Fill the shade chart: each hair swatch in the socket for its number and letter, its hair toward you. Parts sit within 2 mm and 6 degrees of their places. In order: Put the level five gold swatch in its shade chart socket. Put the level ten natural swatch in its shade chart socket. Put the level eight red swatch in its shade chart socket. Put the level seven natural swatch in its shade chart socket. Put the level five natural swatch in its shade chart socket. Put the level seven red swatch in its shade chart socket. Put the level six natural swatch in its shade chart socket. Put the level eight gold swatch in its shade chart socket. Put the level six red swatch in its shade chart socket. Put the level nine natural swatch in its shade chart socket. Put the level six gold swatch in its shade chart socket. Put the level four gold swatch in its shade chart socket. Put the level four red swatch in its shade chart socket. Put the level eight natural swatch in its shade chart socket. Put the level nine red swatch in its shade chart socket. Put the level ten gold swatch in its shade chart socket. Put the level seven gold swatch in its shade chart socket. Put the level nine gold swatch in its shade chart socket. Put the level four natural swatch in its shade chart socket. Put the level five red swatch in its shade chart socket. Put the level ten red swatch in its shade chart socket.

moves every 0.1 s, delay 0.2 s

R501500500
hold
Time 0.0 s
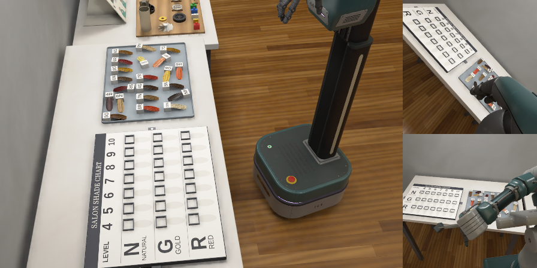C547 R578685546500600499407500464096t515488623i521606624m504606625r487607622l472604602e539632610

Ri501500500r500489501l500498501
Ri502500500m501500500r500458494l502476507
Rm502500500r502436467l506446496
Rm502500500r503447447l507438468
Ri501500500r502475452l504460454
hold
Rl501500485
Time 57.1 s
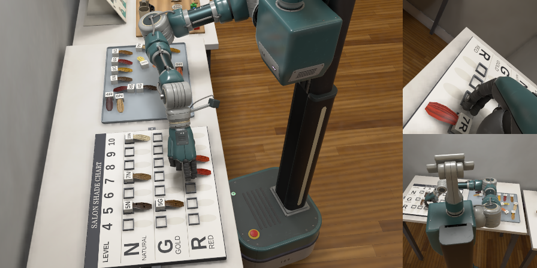C547 R492754456503600500511499401035t515522624i524572626m506571625r490540562l478540555e467708560

R475485540500499500500r500500502e496488544
R470494547
R469499549500499500500r500500501l500500501
R470500549
R470500549500499501500l501500501
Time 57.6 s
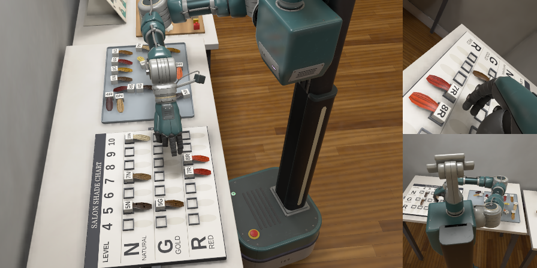C547 R481746474502600499512499401035t515522624i524572626m506571625r490540565l478540558e465702577

R469500549
R469500549501499500500e514494544
R469500548501499500500l500499501
R469499548
R470500549
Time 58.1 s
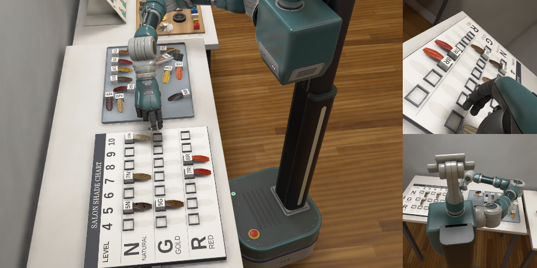C547 R465746499501600499513499401035t515522624i524572626m506571625r490540566l479540559e471701602

R469499549500499501500
R469500549
R469500549e515493523
R469500548501499500500
R469499548
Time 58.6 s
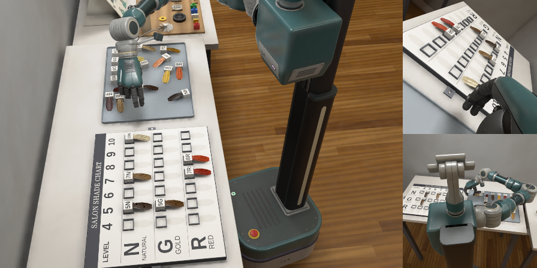C547 R448746525500600498514498401035t515522624i524572626m506571625r490540566l479539560e480699619

R470500549
R470499550500499501500
R470500548
R470500546
R475504538501499500500
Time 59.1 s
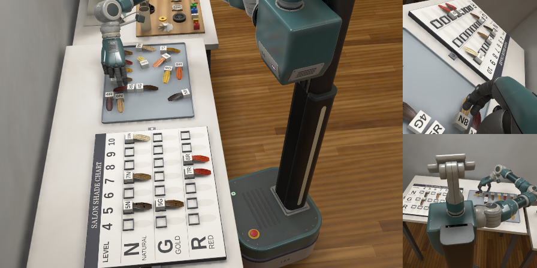C547 R432746550500600498516498401035t515522624i524572626m506571625r490540566l479539560e486697628

R484509526e499501498
R493511513e500500499
hold
hold
hold
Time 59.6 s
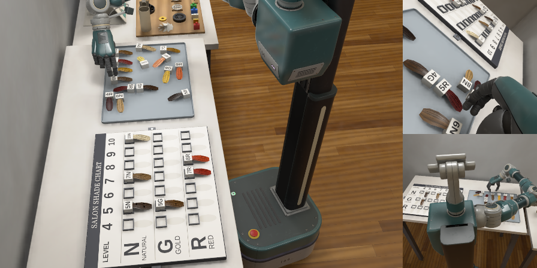C547 R423750565500600499517499401035t515522624i524572626m506571625r490540566l479539560e487698628

R501508500
R501517500
R501522499
R501519499500500501500t500503500i500496500m500497500
R501514499t500505500i500494500m500495500
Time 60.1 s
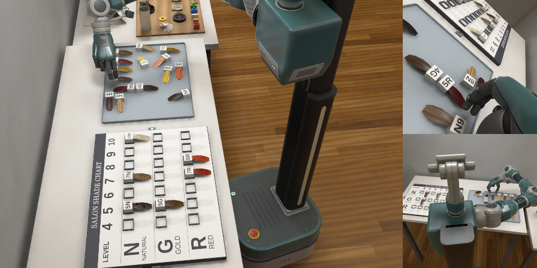C547 R423754565500600499517499401035t515522624i524572626m506571625r490540566l479539560e487699628

R502508500i500494500m500495500
Rt500504500i500493500m500495500
Rt500499500i500498500m500495500
Rt501502499i500497499m500499499
R501500500t501509498i499496498m500497498r500500499l500501498
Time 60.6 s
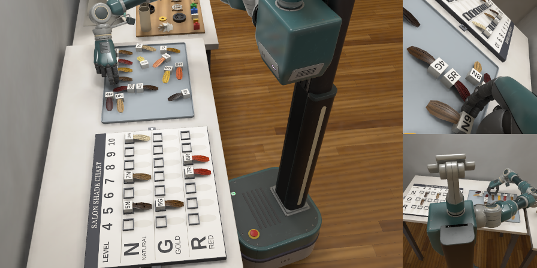C547 R422760565499600499517499401026t515525625i524566626m506566626r490540566l479539560e487701627

R501499500t502515497i499494498m500496498r500500497l501500497
R501492499t501516496i499493498m499495498
R502483497i499492498m499494498r500500497l501501497
R503473490r500500497l501500497
R506468480m500493498
R509473464500501500500r500500497l500500498e490493491
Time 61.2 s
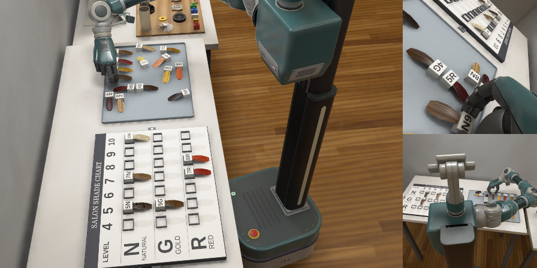C547 R422757565499600499517499401023t515527624i524565625m506566625r490540563l479539557e487700627

R512483450e487495486
R514493442500501500500r500501497l500500498
R514498440
R514500441500501500500l500501498
R514500441r499501498
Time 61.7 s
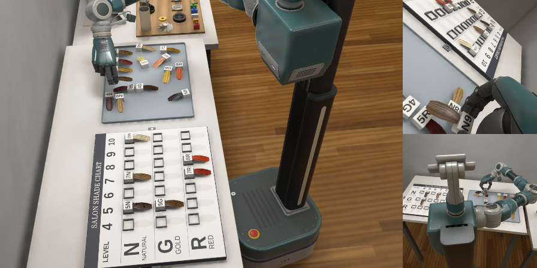C547 R427746546499600499516499401023t515527624i524565625m506565625r491540559l479540553e482697622

R515499441500501500500e483501470
R515499441
R515499441499502500500r500502499l500501499
R515500441
R514499441
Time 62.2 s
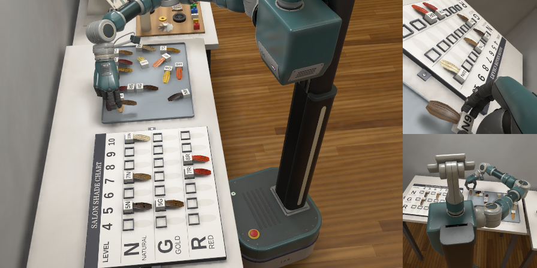C547 R433746516500600500514500401023t515527624i524565625m506565625r490541557l478541551e473699607

R514499441500501501500e487498455
R514500441e489497453
R514500441500501501500e492498452
R514500441e495500449
R514499441499502500500e498499448
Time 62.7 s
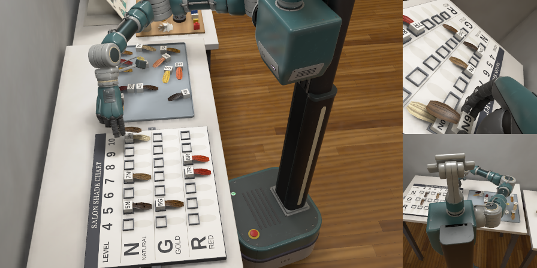C547 R440746486500600499512499401023t515527624i524565625m506565625r490543556l478542551e466699585

R515499441
R514500442
R514501443500501501500
R513504448
R510511462500501501500
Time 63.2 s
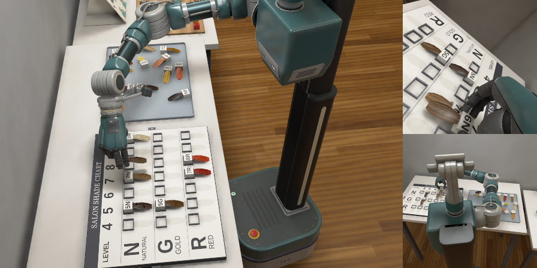C547 R446746456501600499510499401023t515527624i524565625m506565625r490543556l478542551e465699558

R506516479
R503512492
hold
hold
hold
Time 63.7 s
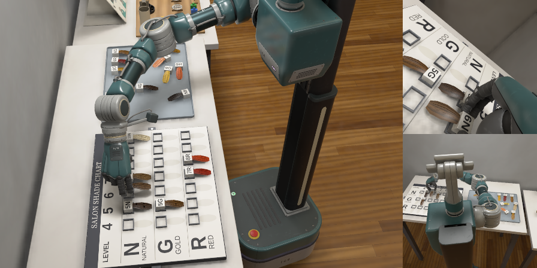C547 R450752439500600500509500400023t515527624i524565625m506565625r490543556l478542551e470702541

hold
hold
R501500501
hold
hold
hold
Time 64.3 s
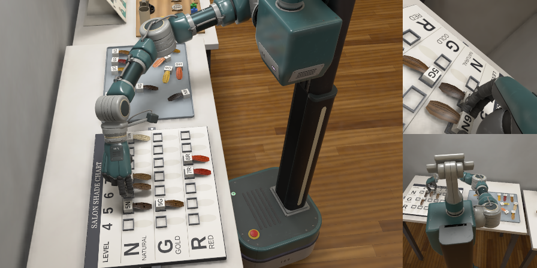C547 R450752439500600499509499400023t515527624i524565625m506565625r490543556l478542551e470702542

R502503499500501500500e500497497
R502506498e501499496
R501507499e502504498
R501507500500501500500e502506498
R501507500
R501506500t501510498i499494499m500495498
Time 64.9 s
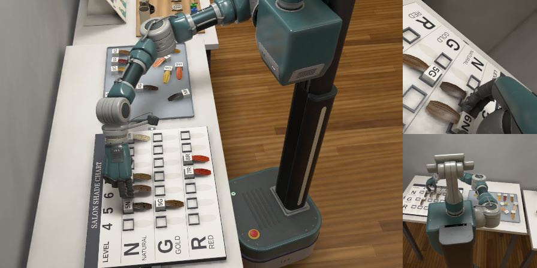C547 R450754439500600499508499400023t515527624i524565625m506565625r490543556l478542551e470702541

R502504500t500503499i500498499m500498499
R501502500t500499500i500501500m500501500
R501500500t500499500
R501498500t500499500i500502500m500502500
Rt500498500i500503500m500503500
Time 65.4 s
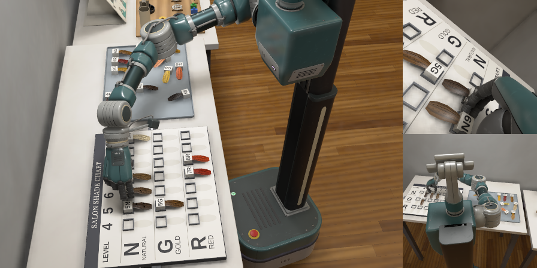C547 R450756439500600499507499400025t514525624i524565625m507566625r490543556l478542551e470703541

hold
Ri500503500m500503500r500499501l500499501
Rt501500500r500499502
R501498500m500501500r500498506l500499504
R501492500r500499504l501499504
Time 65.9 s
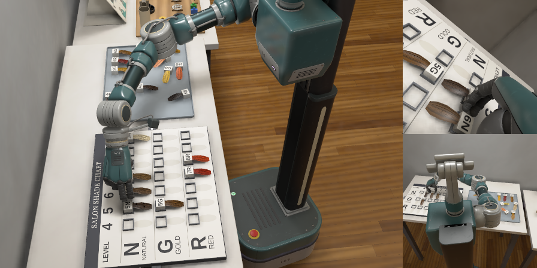C547 R450756439500600499507499400031t514523624i524570626m507570625r490542556l478541551e470703541

R501485502t500498500i500502500m500501500l501499506
R499478513r500498503
R496476526r500498504l500499504
R492482542500499500500m500501500l500500502e487491540
R490491553r500500502
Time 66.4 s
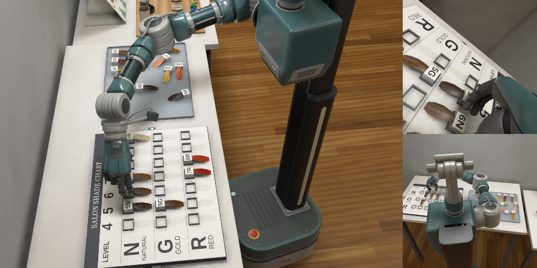C547 R449750442500600499507499400034t515522624i524572626m507571625r490540562l479539558e469701544

R489498558500499500500r500501501
R490500558r500501501
R490500558501498500500r500501501
R489499558e503500550
R489500557e505498547
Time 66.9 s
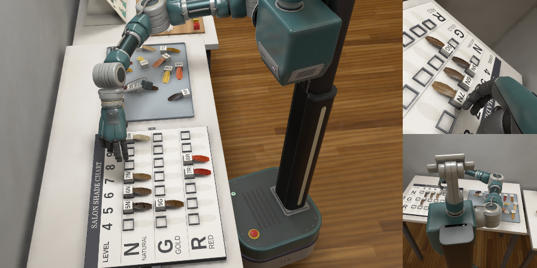C547 R444746469499600499509499400035t515522624i524572626m507572625r490540565l478539559e464699569

R489500557500499499500e508499547
R489500557
R489499557500499500500
R489499557501499500500
R490500557501498500500
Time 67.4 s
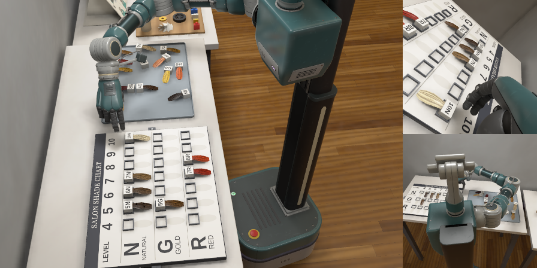C547 R437746499500600499511499401035t515522624i524572626m507572625r490540566l478539559e468699595

R489500557e518497537
R489499558e518495534
R489499558500499500500e518495531
R489500557
R488499557500499500500
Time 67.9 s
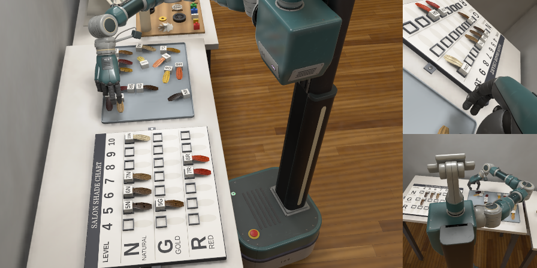C547 R431746529499600499513499401035t515522624i524572626m507572625r490540566l478539559e477698614

R489499557
R489499557501499500500
R489499557
R489500556501499499500e511495512
R491502552e508495509
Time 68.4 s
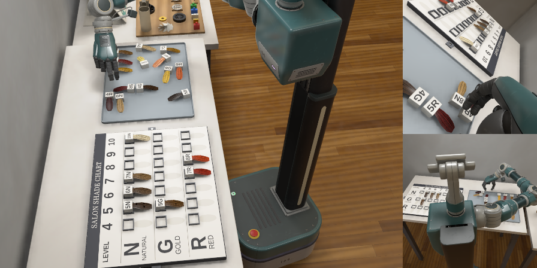C547 R425746559499600499515499401035t515522624i524572626m507572625r490540566l478539559e486697627

R493507537500499500500
R497511523
R499509509
hold
R501500499
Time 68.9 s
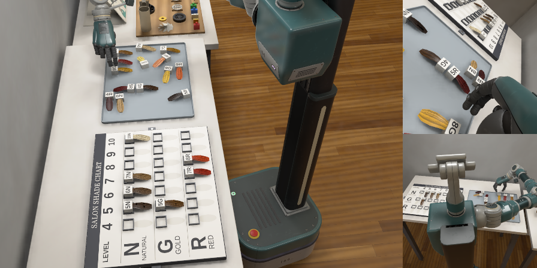C547 R421750579499600499516499401035t515522624i524572626m507572625r490540566l478539559e490696631

hold
R502501499
R502508499
R502516499
R501521500
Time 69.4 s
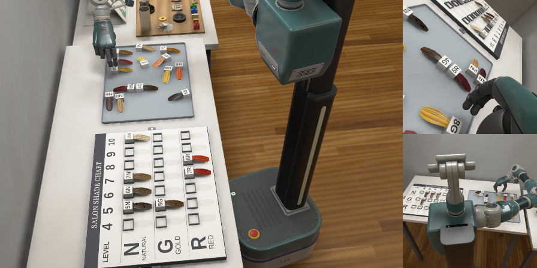C547 R421750579499600499516499401035t515522624i524572626m507572625r490540566l478539559e490696631

R501520499t500502500i500497500m500497500
R502514499t500504500i500494500m500495500
R502508500t500504500m500495500
R501503500t500504500i500494500m500495500
Rt500503500i500494500m500495500
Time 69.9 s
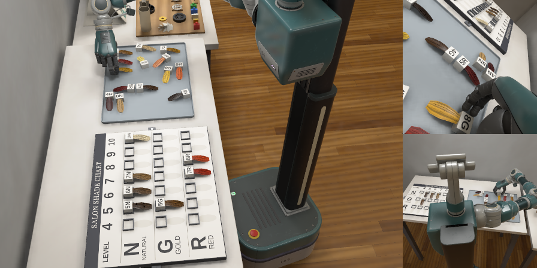C547 R421759579499600499516499401029t515524624i524568626m507569625r490540566l478539559e490699630

Rt500499500i500499500m500498500
Rt501505499i499498499m500498499
R501498500t501511497i499496498m499497498r500500497l501500498
R502492499t501515496i499493498m499495497
R502484498l501500497
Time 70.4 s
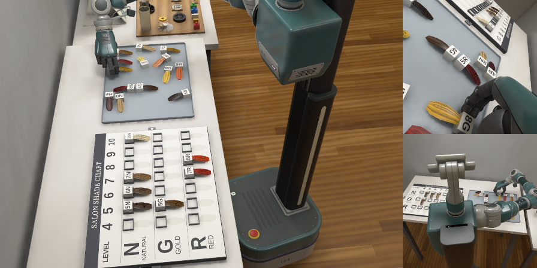C547 R421760579499600499516499401025t515525624i524565626m507565625r490540566l478539559e490700630

R504474493i499492498m500494498r500500497
R507469485l500500498
R514473470r500500497l500500498e499490501
R520482456r500500497l500500498
R524491448500501500500
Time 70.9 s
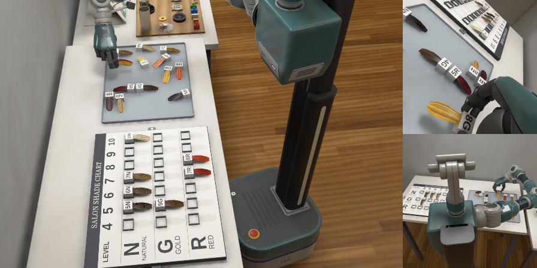C547 R423750575499600499516499401023t515527624i524565625m506565625r490540561l479539555e490697631

R525497447r500501497l500501498
R525500447500501500500
R524500447500501500500
R524499447500501500500r499501499l500501498e486502484
R524499447500501500500e485501482
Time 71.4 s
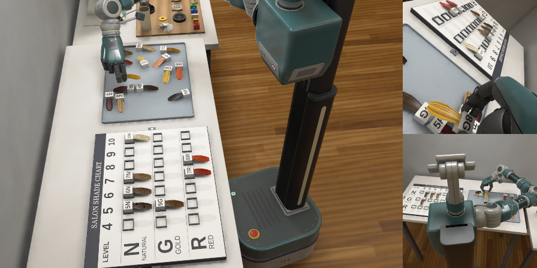C547 R434747549499600500514500401023t515527624i524565625m506565625r491541558l479540553e488697629

R524499447
R525500447500501500500r500501499
R524500448
R524500447499501500500e482503470
R524500447499501500500
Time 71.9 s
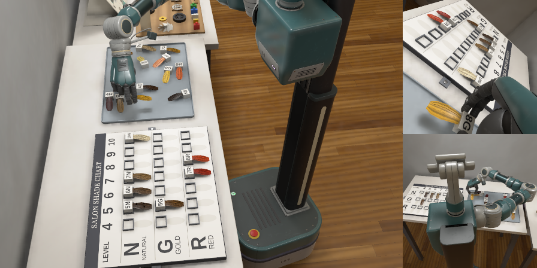C547 R445747522500600500513500401023t515527624i524565625m506565625r490542556l478541551e480698619

R524499447
R524499448500501501500
R524500447e485501460
R525500447500501500500e486499455
R524500447
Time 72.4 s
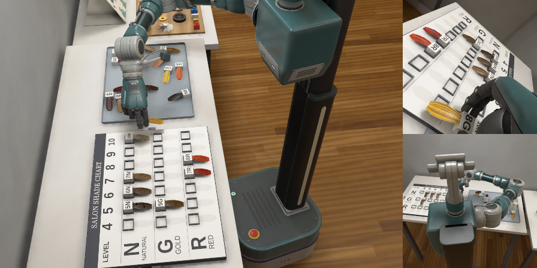C547 R457747495500600500511500401023t515527624i524565625m506565625r490542556l478541551e470700601

R523502450499501500500
R521505454499501501500
R516512468
R510516481500501500500
R504512493
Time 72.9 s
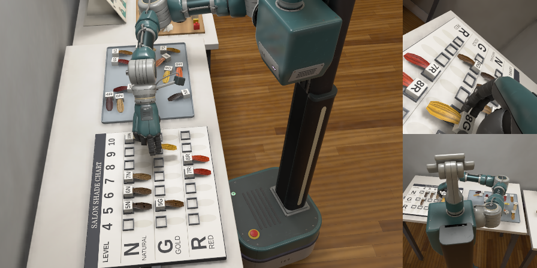C547 R468748470500600499510499400023t515527624i524565625m506565625r490542556l478541551e465701578

hold
hold
hold
R501503499499500499500
R501507499498501498500
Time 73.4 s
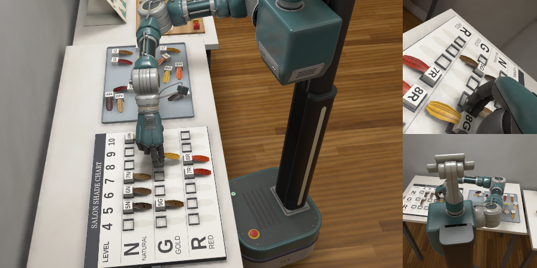C547 R469752467500600499509499400023t515527624i524565625m506565625r490542556l478541551e465704574

R501509500
R502508500
R502507499
R502506499t501510498i499494499m500495499r500501500
R501505500t500503500i500498500m500498500
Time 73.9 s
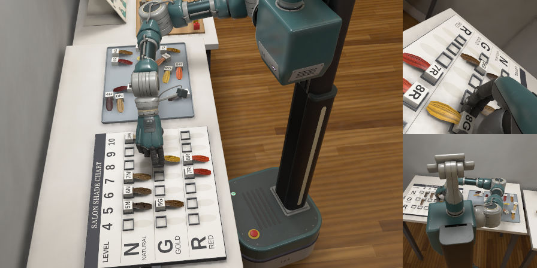C547 R469756467502600497508497400023t515527624i524565625m506565625r490542556l478541551e466706574

R501503500t500499500i500501500m500501500r500499500
Rt500499500r500499500
Rt500498500i500502500m500502500
Rt500498500i500502500m500502500
Rt500497500i500503500m500503500
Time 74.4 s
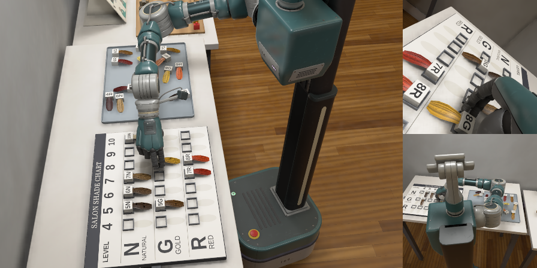C547 R469757467502600497508497400027t515525624i524567626m506567625r490542556l478541551e466707574

Rt500498500i500503500m500503500
Ri500504500m500503500r500498503l501498502
R502497499r500499506l500498505
R502490499l500499504e498492499
R500482502r500500503l500499503
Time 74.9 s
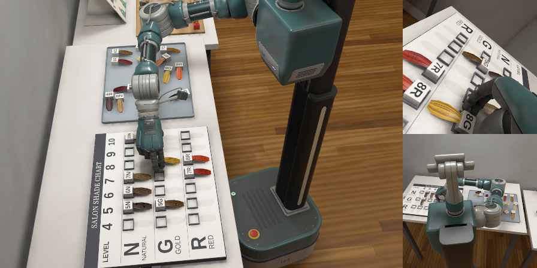C547 R469757467502600498508497400033t514523624i524571626m507571625r490541558l479540552e466707574

R496476511r500500502l500501503
R491476524501501500500r500500502
R485481538l500501503
R482490548500501500500r500500502
R481497552500501500500r500500502
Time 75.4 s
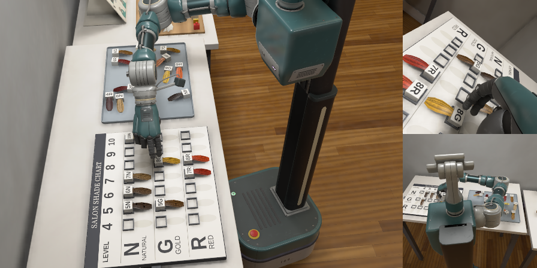C547 R467748473502600498507498400034t514522624i524572626m507572625r490540563l478540557e465702579

R481499552l501499501e512494546
R480499551501501500500
R480499551r500500501
R480500552501501500500
R480500552
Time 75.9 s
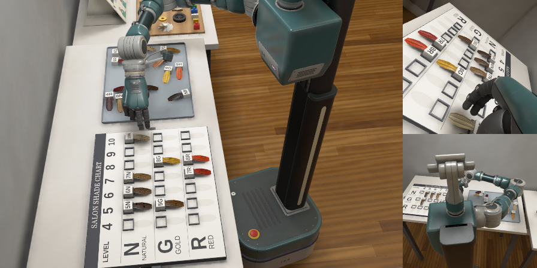C547 R456746500502600498506498400035t514522624i524572626m507572625r490540565l479539559e471699602

R480500552501502501500
R480500552
R480499552e520493528
R480499552500501500500e521493527
R480499551e519495522
